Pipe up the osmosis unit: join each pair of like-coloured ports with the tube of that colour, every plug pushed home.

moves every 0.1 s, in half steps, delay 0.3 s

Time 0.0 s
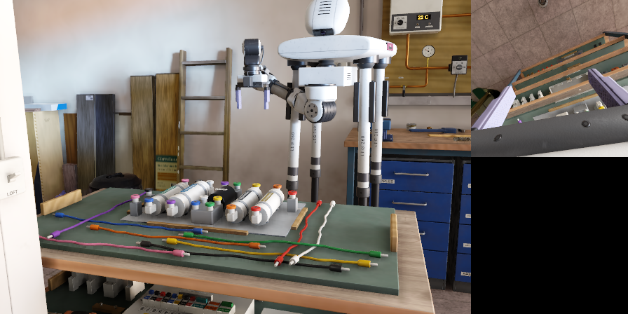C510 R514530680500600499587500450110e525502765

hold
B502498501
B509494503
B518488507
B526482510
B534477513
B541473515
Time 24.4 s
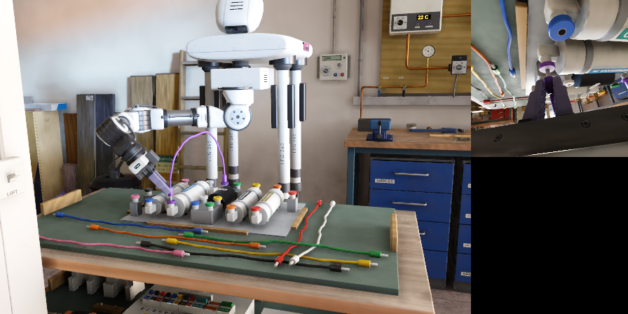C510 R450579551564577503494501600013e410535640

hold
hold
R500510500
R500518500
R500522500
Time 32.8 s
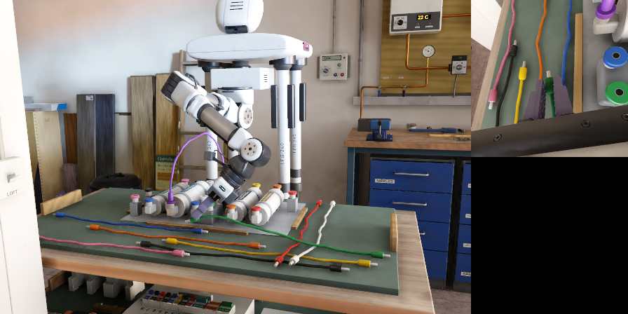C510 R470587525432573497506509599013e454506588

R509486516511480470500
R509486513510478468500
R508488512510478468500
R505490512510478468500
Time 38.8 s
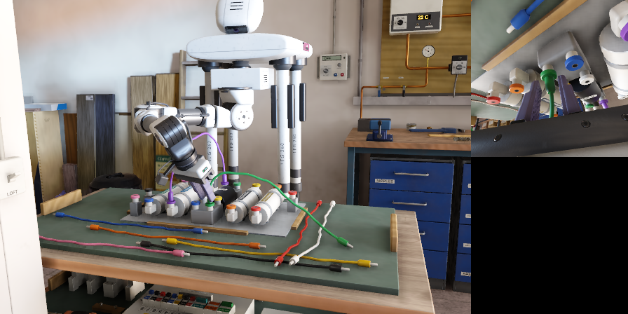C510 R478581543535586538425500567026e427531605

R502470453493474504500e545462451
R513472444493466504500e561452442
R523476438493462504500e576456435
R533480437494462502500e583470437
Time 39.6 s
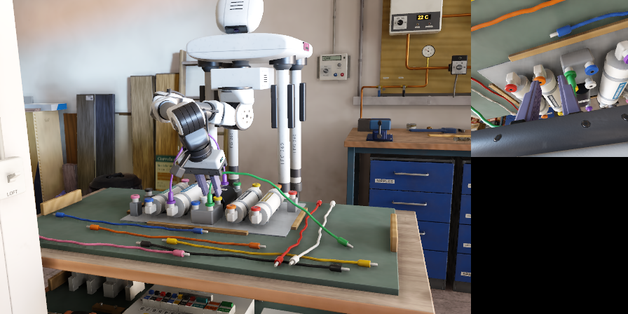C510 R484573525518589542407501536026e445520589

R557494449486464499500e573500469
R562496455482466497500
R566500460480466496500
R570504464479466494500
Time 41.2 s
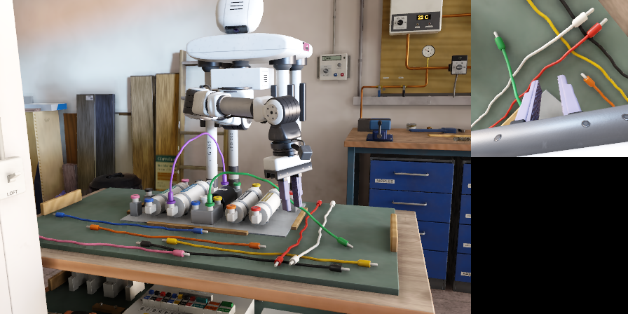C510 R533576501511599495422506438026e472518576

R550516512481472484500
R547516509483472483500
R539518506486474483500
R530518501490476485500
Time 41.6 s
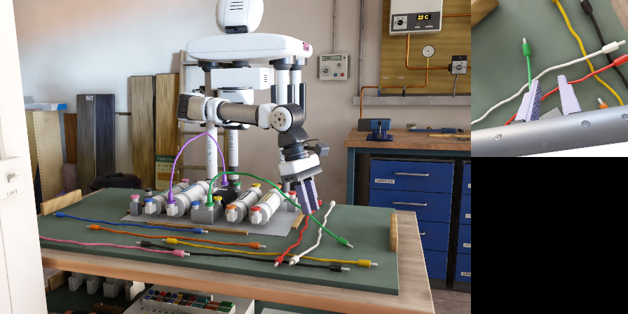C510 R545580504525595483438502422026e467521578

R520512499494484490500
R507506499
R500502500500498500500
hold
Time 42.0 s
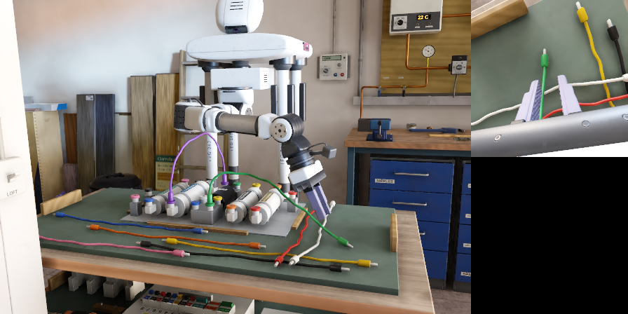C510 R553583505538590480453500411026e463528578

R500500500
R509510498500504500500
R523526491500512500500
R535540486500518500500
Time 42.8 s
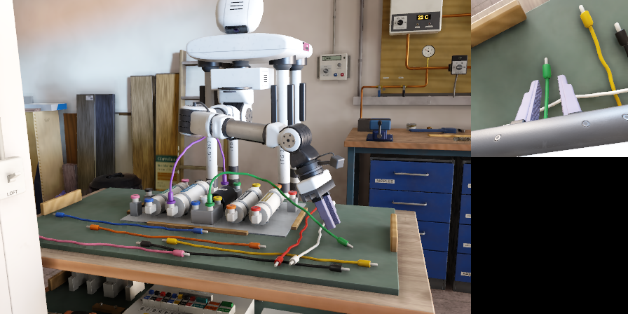C510 R558590502537590476447500415026e467530576

R505520496
R503510497
hold
hold
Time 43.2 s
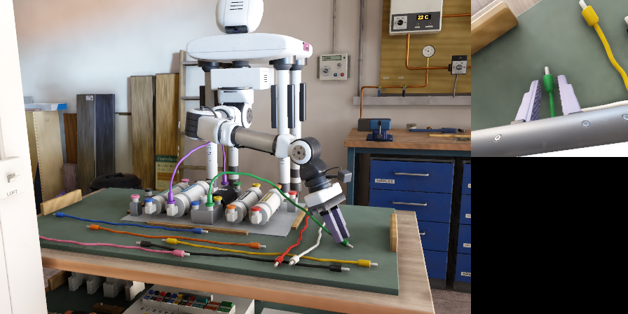C510 R562597501535590473439500421026e472533575

hold
R502498499499498498500
R504496499497498497474
hold
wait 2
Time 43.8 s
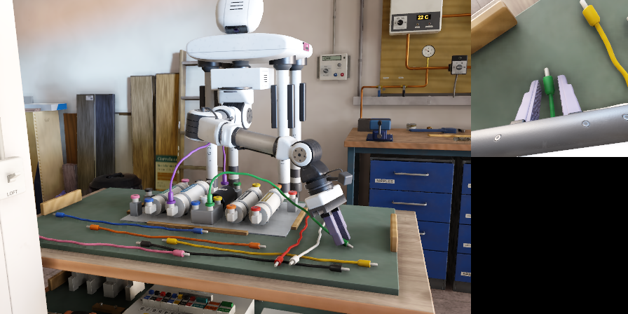C510 R563598500536589473439500420026e473534574

hold
hold
hold
hold
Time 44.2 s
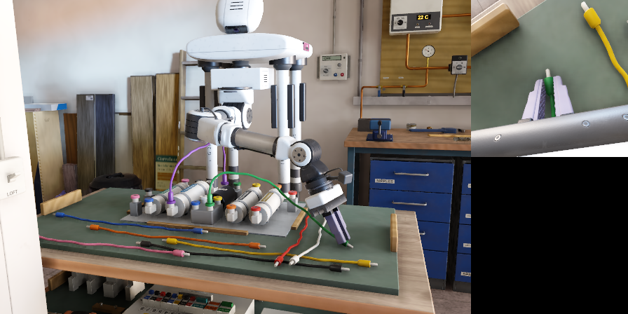C510 R563598500537589472440500420013e472534575

R493478514504498507500
R485458531510496515500
R469452556515492521500
R453460577518490524500
R443466588518492527500
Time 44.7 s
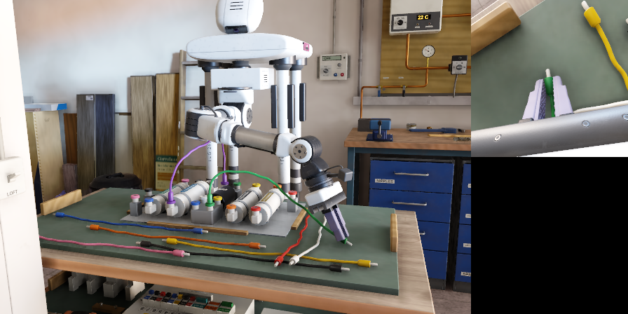C510 R562594502534590474440499420013e472533575

R440470593519492528500
R438472597519490528500
R438472597518490527500
R437474596518492527500
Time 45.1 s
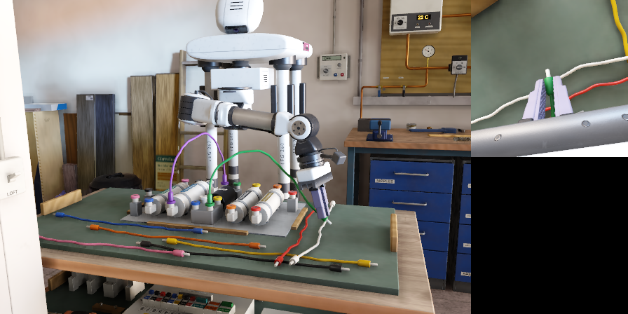C510 R552586519518597487445499416013e468522577

R436474597516492528500
R437476599516492528500
R437476599516492528500e473484521
R436478597516494528500e472492519
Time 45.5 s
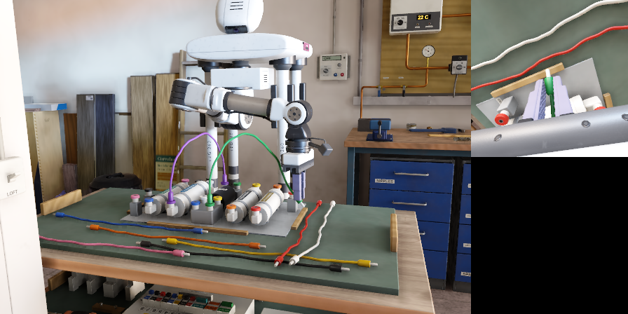C510 R539580539499600499451499413013e461512582

R434480595516494528500e474480522
R434484598516494528500
R435488600515494530500
R434490598515492530500
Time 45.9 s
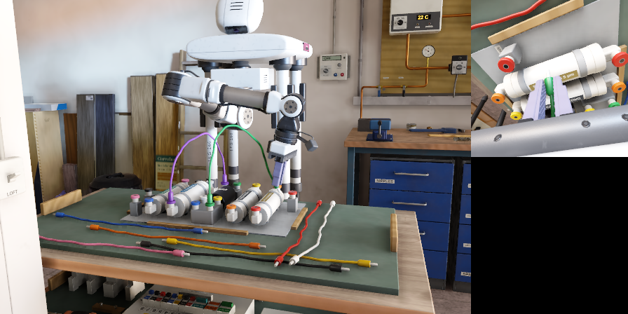C510 R526575560479597509456499410013e455506587

R436494597513492528500
R437500593513492528500
R442504586512492529500
R455512570512494526500
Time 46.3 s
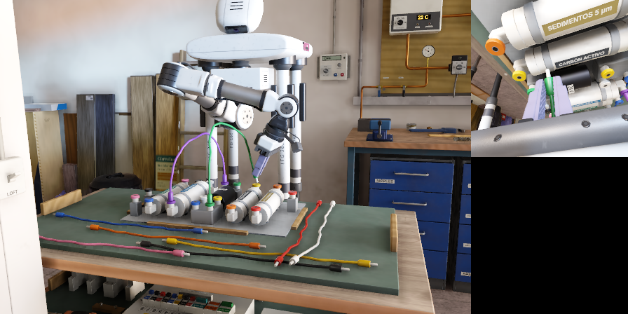C510 R512573581458589517462499408013e452499592

R468516551510496521500
R482512528505498512500
R495504510501498504500
hold
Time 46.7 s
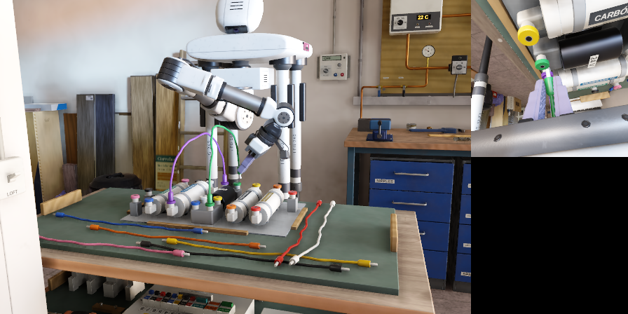C510 R501575597441578521467500406013e451496594

hold
R499508498
R499514498
R500516500
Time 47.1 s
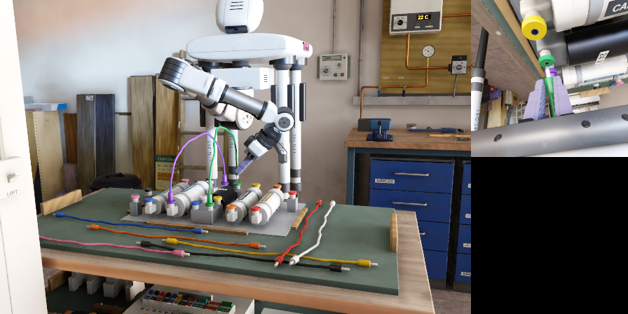C510 R500576600438575521468500405013e453496593

R500514500
R500512500
R500512500
R500510500
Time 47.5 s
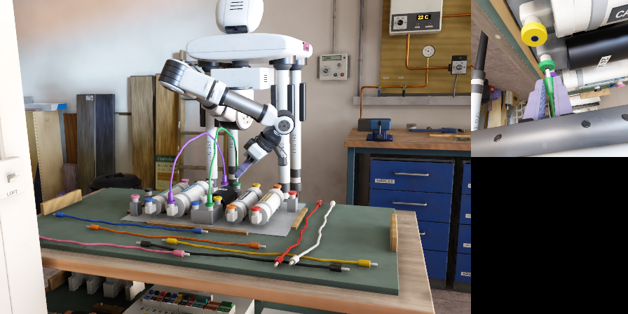C510 R499578599438575521468500405013e453497592

hold
hold
hold
R500510500
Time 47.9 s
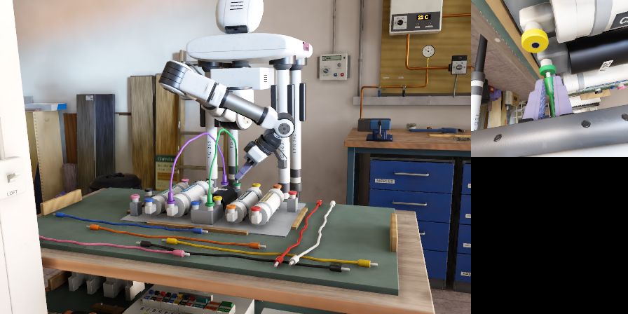C510 R499580599438575521468500405013e453499591

R500518500
R500520500
R500522500
hold
R500514500
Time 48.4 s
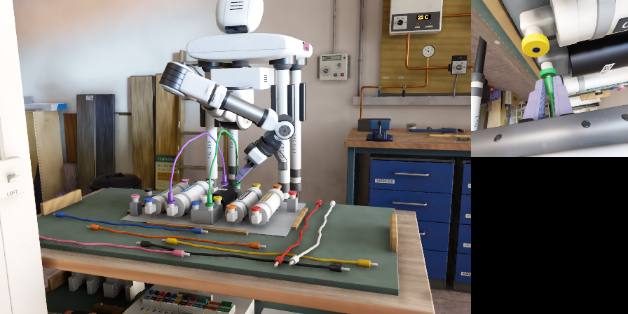C510 R499582599437575521468500405013e454500591

hold
hold
R500506500
R500500500
R500498500
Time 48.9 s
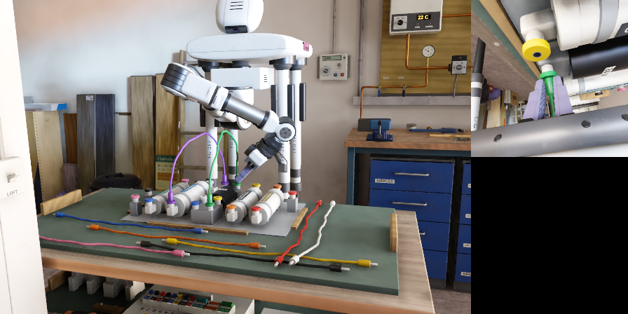C510 R499583599436574521468500405013e455500590

hold
hold
R500498500502500499513
hold
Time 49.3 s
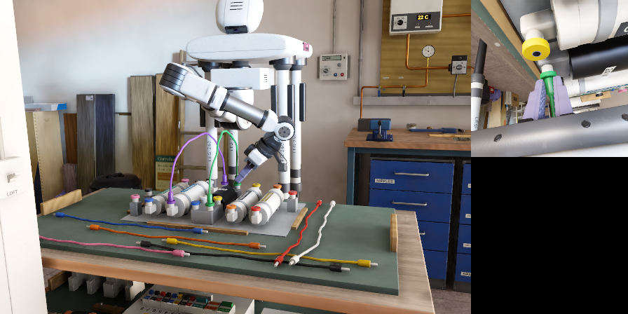C510 R499583599438575521468500405013e454500590

hold
hold
hold
hold
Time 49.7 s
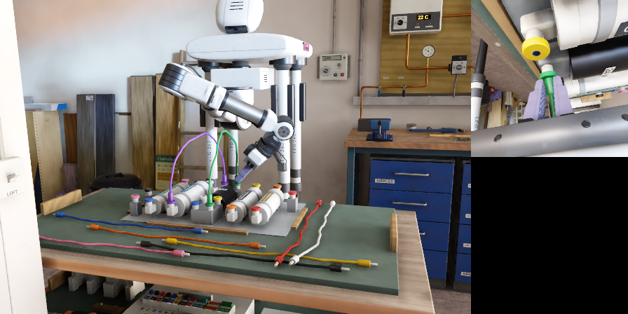C510 R499583599438576521468501405013e453500591

R511494491497506497500
R530482477495514491500
R543478461493520485500
R546482443490526482500
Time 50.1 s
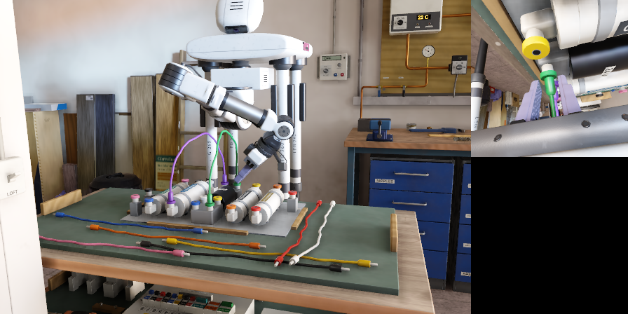C510 R500582599439576522468501405026e453500591

R542488430486530480500
R537494424484532482500
R535498420486532483500
R535502418486532483500
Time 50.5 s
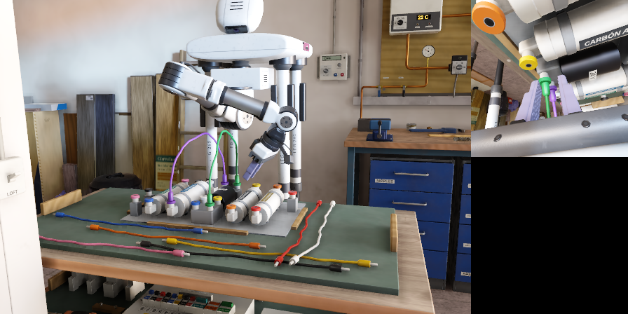C510 R508578589451584526452499412026e453499591

R535506418483530483500
R534508416483530483500
R534508416481530484500
R531510416479530484500
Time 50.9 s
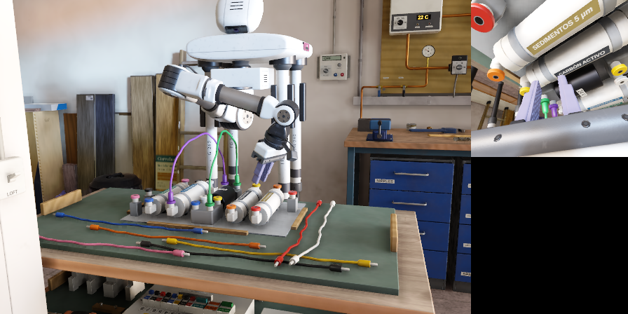C510 R516577572469592526432498426026e453501591

R532510417479530484500
R531508419478530487500
R530508422477530491500
R529506423475530492500
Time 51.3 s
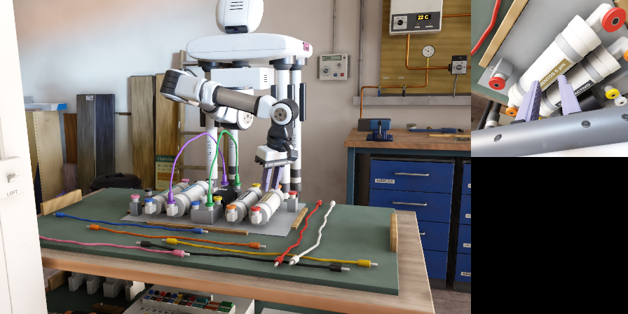C510 R523579554485597518417498444026e454505588

R527504424474530494500
R525502424474530494500
R523502425472528495500
R521504429471526496500
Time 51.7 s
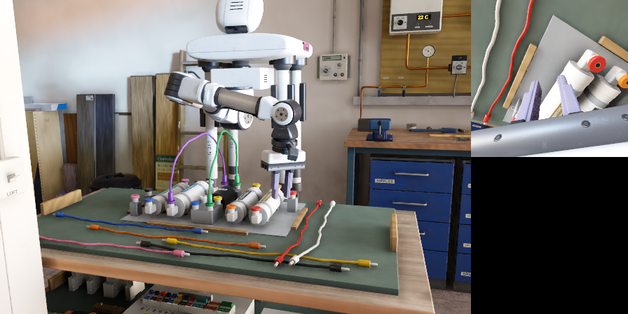C510 R529580537495600504407497464026e458507585

R517504433469524498500
R512504434468524496500
R511506436466522494500
R509508437465520496500
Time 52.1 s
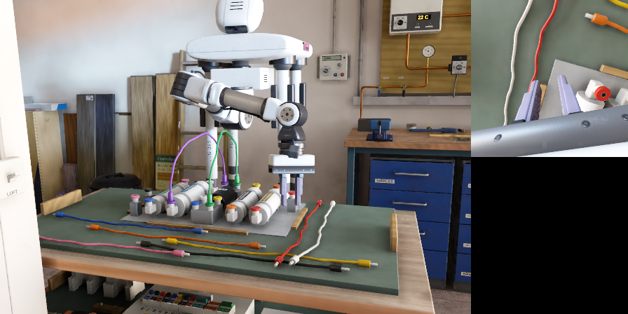C510 R534581521497599484401494485026e463506583

R506508439465518496500
R504508444464516494500
R501510446462516496500
R500512448463514497500
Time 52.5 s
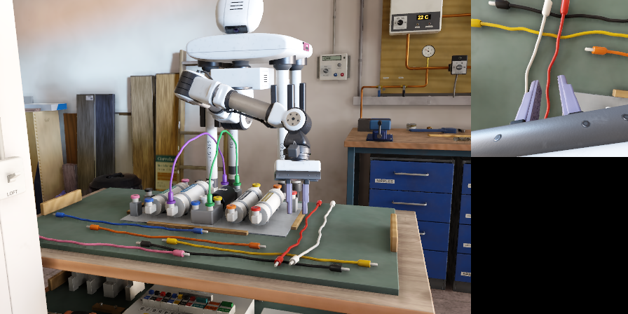C510 R536582507496592461400496503026e467506581

R501512449463514497500
R500512450463516497500
R502514453465516499500
R501516455466518500500
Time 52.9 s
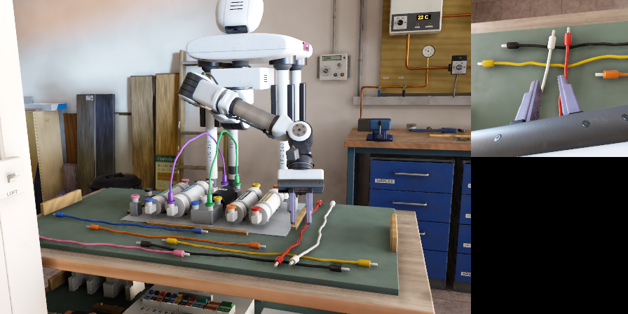C510 R536584496492578438401502514026e470507580

R502516462470516502500
R504514473476514502500
R501510483483510501500
R502504493491506502500
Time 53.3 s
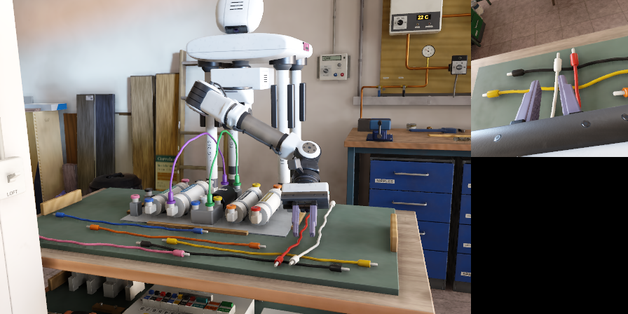C510 R537588486484561422404508526026e475514576

hold
R501500502500500500500
hold
R492506494503504500500
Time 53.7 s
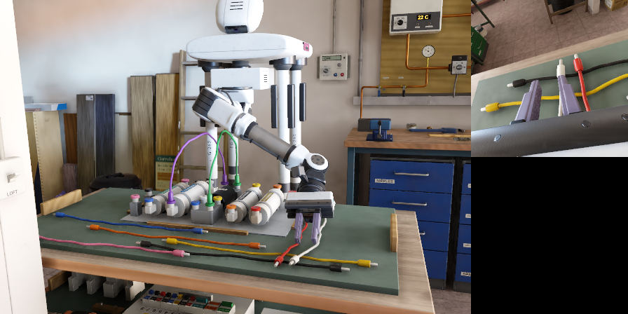C510 R537589483478552417405509531026e480519574

R480514483508512503500
R472518474510518505500
R471518472511520507500
R476520475510518505500
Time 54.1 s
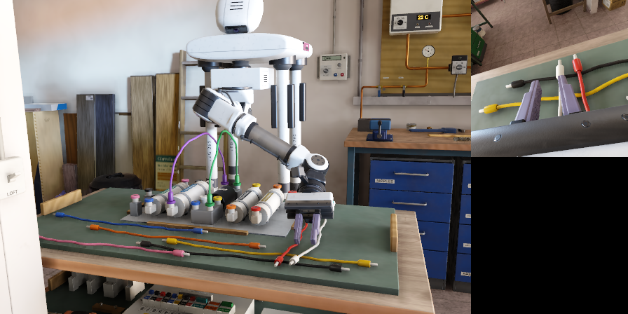C510 R536590482476553419406508533026e481519574

R484522482508514503500
R490518488504508502500
R496512493
hold
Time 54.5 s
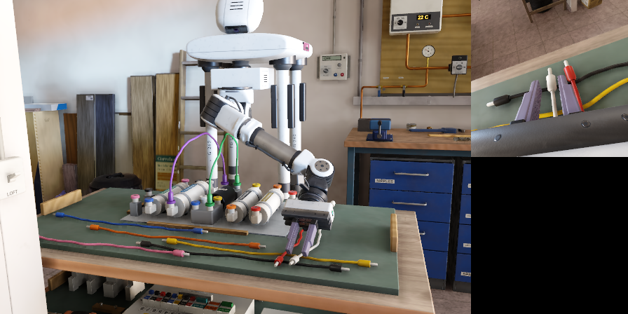C510 R530594476464558427411502546026e487524572

R500502500500500500500
R500500500500500500474
R500500500
hold
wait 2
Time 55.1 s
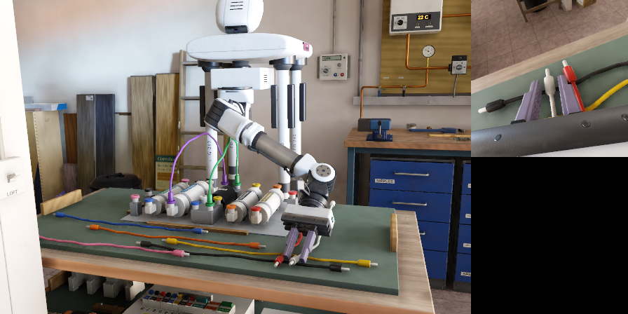C510 R529597475461559429412501548026e489527572

hold
hold
hold
R492480506509502495500
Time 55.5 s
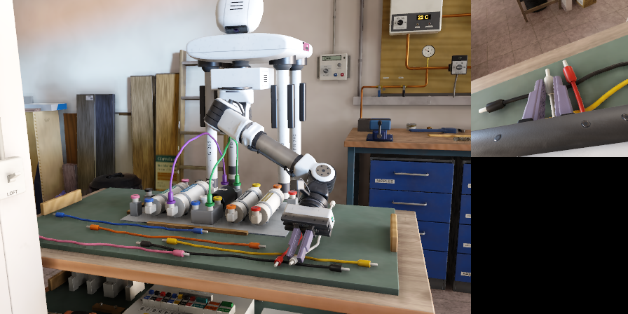C510 R530597475462559429412501548013e489527572

R482458513517506489500e475460508
R467442520524508485500e459450514
R455436528527508482500
R446436533530510480500
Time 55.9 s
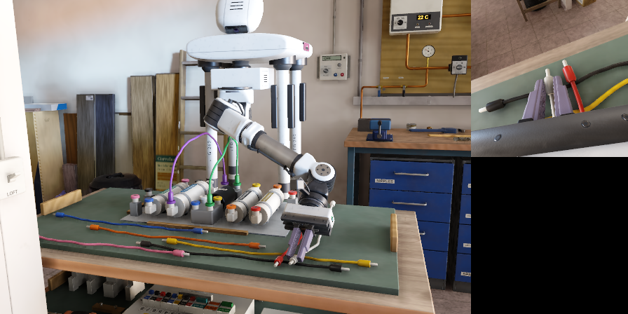C510 R529595475462561430413501548013e488526572

R443436538532510478500
R443436541530510477500
R443436544529512478500
R444438545529512478500
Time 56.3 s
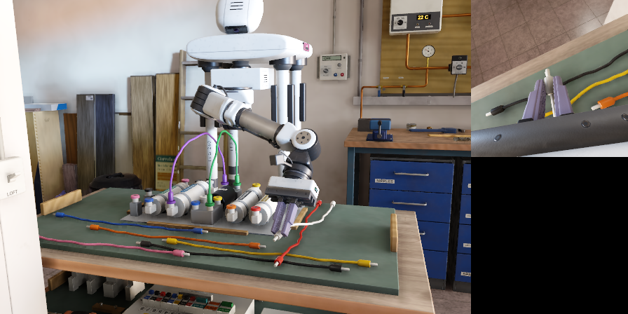C510 R520582481467577445416502554013e477516575

R445436550527512477500
R447436555526514475500
R450436558526516475500
R455438565525518476500
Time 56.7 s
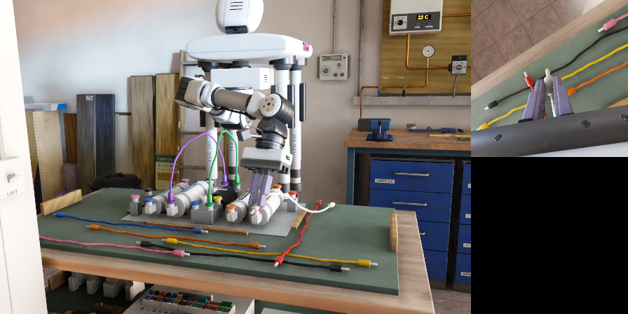C510 R508569490478591465421504561013e465509581

R462438569523520478500
R471440580520522477500
R480440588517524480500
R490446596514526483500
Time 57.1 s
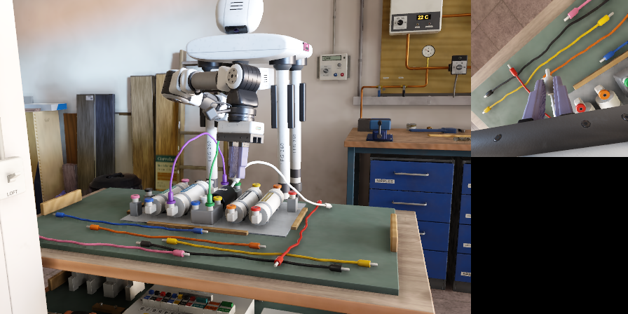C510 R498555503493598484429506570013e454504588

R501452599511528485500e445492555
R510460604508530488500e445504552
R517466606506528492500e453496556
R524474608506526495500e460486558
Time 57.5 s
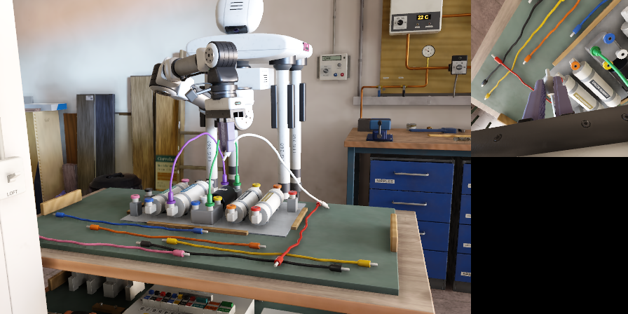C510 R493542521506600496443507582013e443499599

R527480609505526496500e462502548
R525486610503524497500e465508545
R524492611504520499500e469498553
R519498612504516499500e471492559
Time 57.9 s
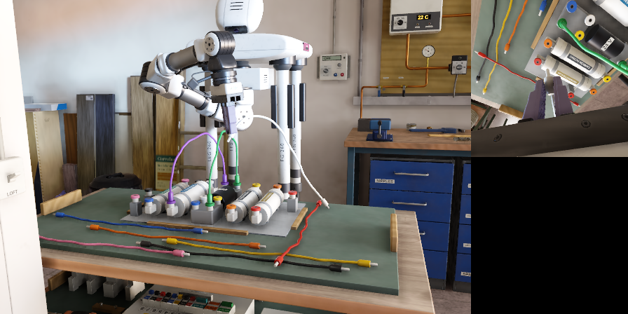C510 R497535543512599498461507592013e432497612

R514504615505512496500e468498564
R504510615505508493500e462514569
R494514613506504492500e459526572
R484522611507500489500e455542580
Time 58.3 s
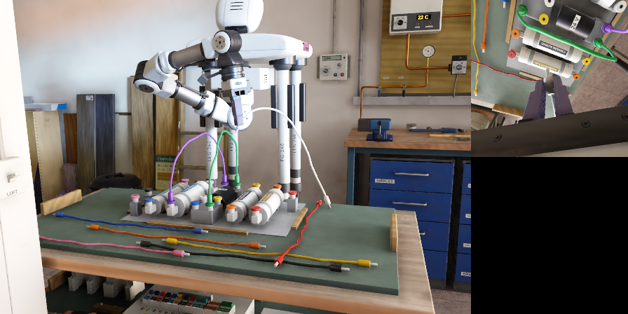C510 R502532567513599497475506597013e426497623

R476530607507496486500e456552593
R464542599510490484500e455578596
R456550587510486481500e460606592
R449564567510484478500
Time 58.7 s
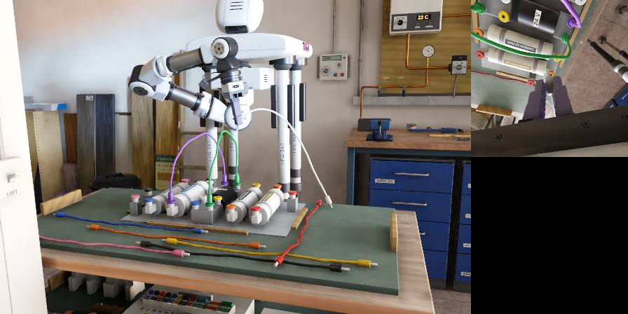C510 R501535591518598500479504598013e417502639

R445574547512482477500
R445582518512480477500
R447588493512482477500e503578556
R451588479512486477500e507550542
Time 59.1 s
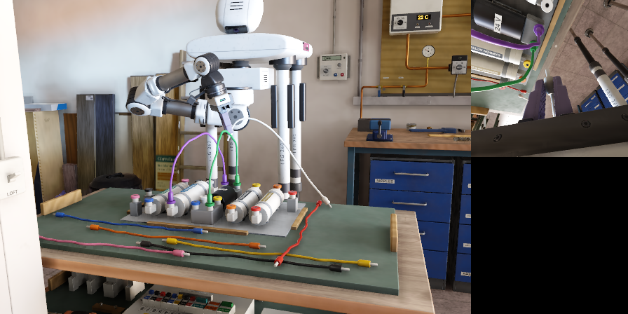C510 R491546609531595508470502595013e409523659

R457582474510490478500e505538527
R468568480509494479500e504524520
R475550490507500484500e506520516
R487526498505502490500e503516510
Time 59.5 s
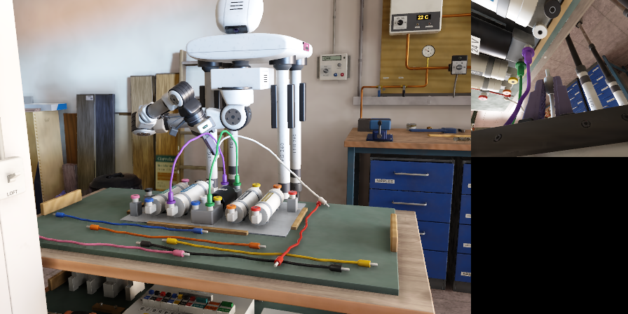C510 R480564610546586522458499591013e409543671

R497508500
hold
hold
hold
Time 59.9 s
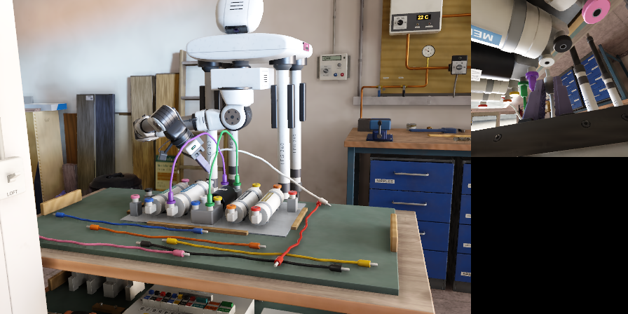C510 R475576607556578527457500590013e410548674

hold
hold
hold
hold
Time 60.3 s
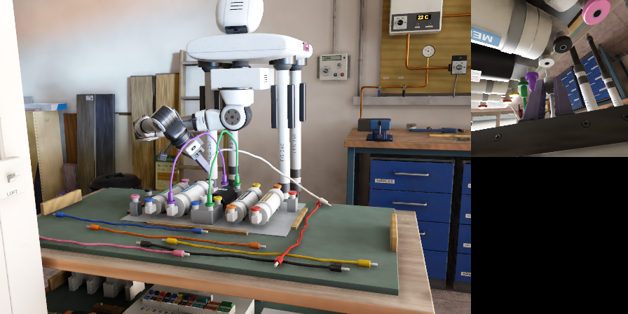C510 R475576607556578527457499590013e410548674

hold
R498506501
R496512501
R497514500
